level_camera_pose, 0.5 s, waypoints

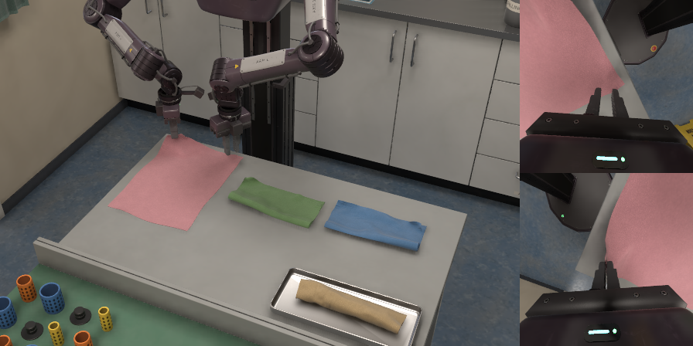R -276 1175 1687, 0 100 2, 12 2 -99, 2. L -98 1177 1606, 0 100 1, 86 0 51, 19. Base. Camera 2069, -1 62 78, 100 1 0
R431794672500600502512502401002 L475794651500600501586500551019 B500500500

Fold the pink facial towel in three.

R431794672500600502512502401003 L476797654499600497591502541044 B500501500
